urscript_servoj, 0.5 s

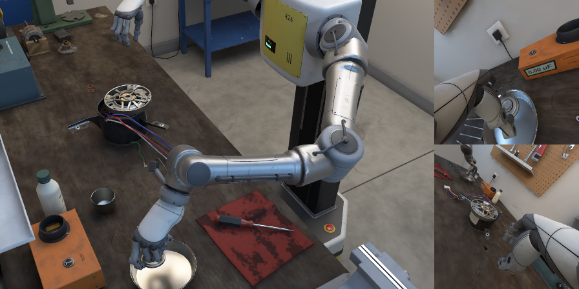R joints 116 107 -123 142 67 -29 38, 515 -313 1069, 15 9 -98, 83 52 18, 39, tips 14 23 134, 25 78 136, 6 78 135, -12 79 131. L joints 56 60 -38 71 -136 70 -133, 780 444 946, 8 4 -100, -88 -47 -9, 30, tips 14 -18 124, 17 -80 124, 7 -48 68, -11 -47 60. Torso joints 692. Camera 959 1057 1810, -37 -66 -65, -87 49 0
servoj([2.0325, 1.8665, -2.1496, 2.4812, 1.1720, -0.5123, 0.6585]) # right
rq_move(160) # right
set_thumb([0.014, 0.023, 0.134]) # right
set_index([0.025, 0.078, 0.136]) # right
set_middle([0.006, 0.078, 0.135]) # right
set_ring([-0.012, 0.079, 0.131]) # right
servoj([0.9702, 1.0462, -0.6634, 1.2359, -2.3727, 1.2240, -2.3256]) # left
rq_move(182) # left
set_thumb([0.014, -0.018, 0.124]) # left
set_index([0.017, -0.080, 0.124]) # left
set_middle([0.007, -0.048, 0.068]) # left
set_ring([-0.011, -0.047, 0.060]) # left
set_torso([0.692])

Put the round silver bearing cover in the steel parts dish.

set_index([0.025, 0.079, 0.136]) # right
servoj([0.9341, 1.0423, -0.6748, 1.2353, -2.3854, 1.1827, -2.3087]) # left
rq_move(220) # left
set_thumb([0.015, -0.027, 0.123]) # left
set_index([0.018, -0.071, 0.122]) # left
